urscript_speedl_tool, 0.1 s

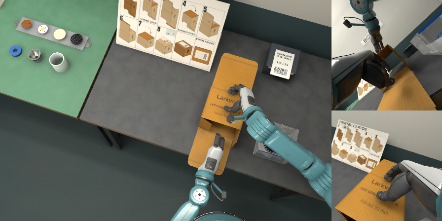R 224 1127 421, -43 87 24, 32 -10 94, 46, tips 16 16 124, 21 77 125, 5 77 126. L 190 1227 285, 23 68 70, -22 73 -65, 26, tips 15 -26 125, 21 -67 125, 4 -68 126. Base. Camera 2102, 0 95 32, 100 0 0

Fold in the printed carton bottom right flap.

speedl(in_tool([0.000, 0.000, 0.000, 0.00, 0.00, 0.00]), a=5) # right
rq_move(124) # right
set_thumb([0.000, 0.000, 0.000]) # right
set_index([0.000, 0.000, 0.000]) # right
set_middle([0.000, 0.000, 0.000]) # right
speedl(in_tool([0.201, 0.053, -0.056, -0.22, 0.03, 0.03]), a=5) # left
rq_move(186) # left
set_thumb([0.000, 0.000, 0.000]) # left
set_index([0.000, 0.000, 0.000]) # left
set_middle([0.000, 0.000, 0.000]) # left
set_base([0.000, 0.000, 0.00])
